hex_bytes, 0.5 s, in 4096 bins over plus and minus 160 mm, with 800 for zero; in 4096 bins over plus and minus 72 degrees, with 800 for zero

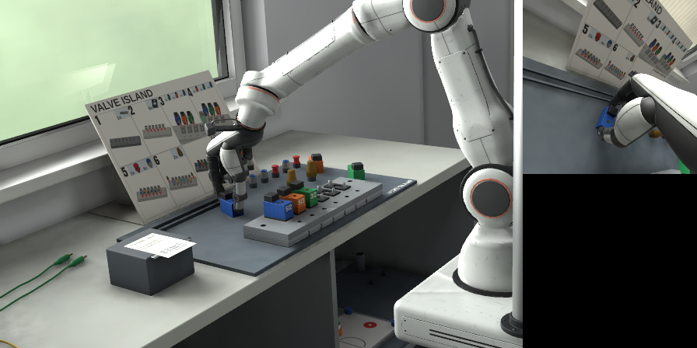R -117 615 1837, 0 100 0, -51 0 86, 30, tips 21 30 176, 22 100 178, 9 62 97, -14 57 86, -30 57 78. Base. Camera 656, -2 29 96, 100 8 0

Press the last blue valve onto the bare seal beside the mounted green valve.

801801728800800800E4280080080080080080080080F7BD7F58187C37F28177C5800800800
